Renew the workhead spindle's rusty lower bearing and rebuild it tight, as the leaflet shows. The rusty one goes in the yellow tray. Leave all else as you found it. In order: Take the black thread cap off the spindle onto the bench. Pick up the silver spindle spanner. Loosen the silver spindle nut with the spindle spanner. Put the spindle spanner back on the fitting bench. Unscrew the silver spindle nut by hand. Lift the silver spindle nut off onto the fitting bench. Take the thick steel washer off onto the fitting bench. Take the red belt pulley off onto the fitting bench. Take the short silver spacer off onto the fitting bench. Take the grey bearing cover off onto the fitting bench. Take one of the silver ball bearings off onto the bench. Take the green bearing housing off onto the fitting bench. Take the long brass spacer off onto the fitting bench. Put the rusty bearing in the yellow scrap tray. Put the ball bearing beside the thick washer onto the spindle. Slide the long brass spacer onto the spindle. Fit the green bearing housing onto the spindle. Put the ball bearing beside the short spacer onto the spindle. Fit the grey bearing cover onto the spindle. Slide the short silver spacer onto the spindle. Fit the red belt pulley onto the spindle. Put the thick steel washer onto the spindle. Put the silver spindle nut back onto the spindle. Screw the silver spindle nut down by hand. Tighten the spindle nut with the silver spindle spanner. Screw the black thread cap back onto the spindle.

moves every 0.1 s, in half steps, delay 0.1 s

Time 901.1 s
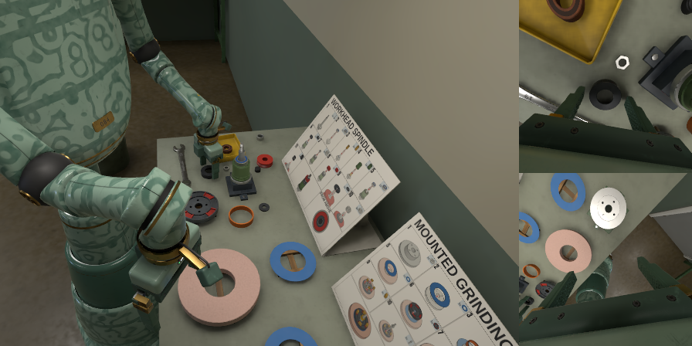C541 R474633327501600500463500407110e415604362 L467698476500600500560500420072e416611516

hold
hold
L500500500500500500460
L500500500500500500460
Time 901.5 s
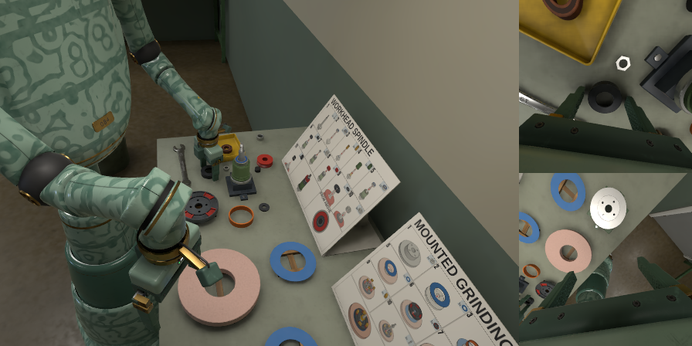C541 R474633327500600500463500407110e416604362 L467699476500600500560500420064e416611515

L500500500500500500460
L500498500500500500490
L498498501500500500490
L498500501500500500490
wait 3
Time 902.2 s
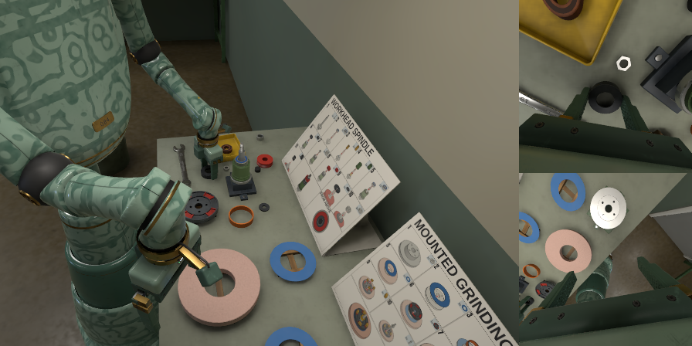C541 R474633327500600500463500407110e416604362 L467699476500600500560500420056e416611516

hold
L500472500
L501442497e487492517
L501418497e485488522
L503402498e492486526
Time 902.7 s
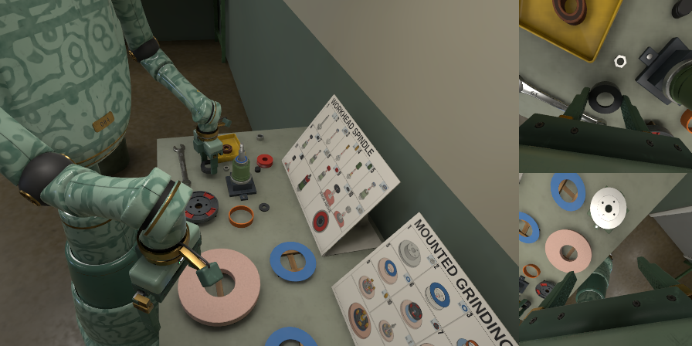C541 R474633327500600500463500407110e416604362 L467688476500600499560500420056e414609519

L508394498e501486522
L514394492e512490514
L524396489e526496506
L532402484
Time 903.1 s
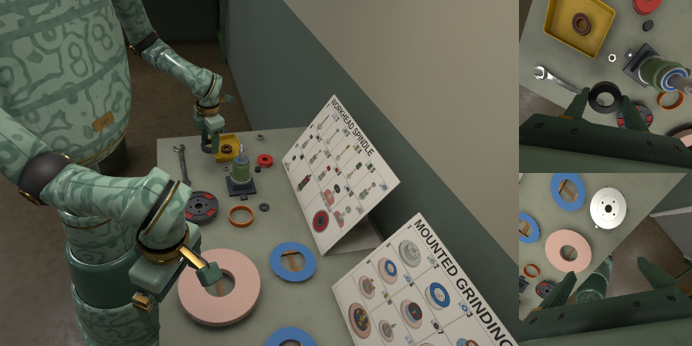C541 R474633327500600500463500407110e415604362 L470665474500600499560500420056e416607523

L552418474
L571438466
L581464460e582512455
L581486460e569512444
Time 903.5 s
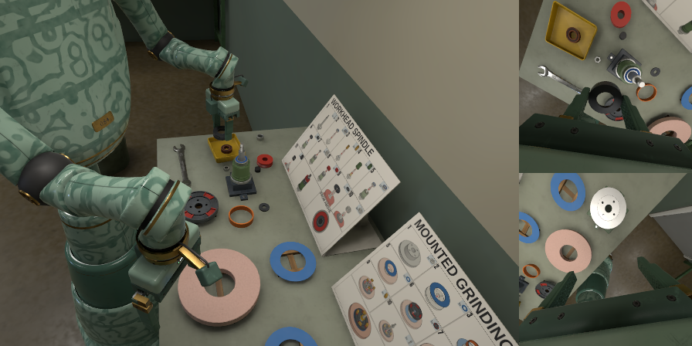C541 R474633327500600500463500407110e415604362 L484652467499600500560500420056e432608516

L564496467501498497500
L543498478
L520498491499500498500
hold
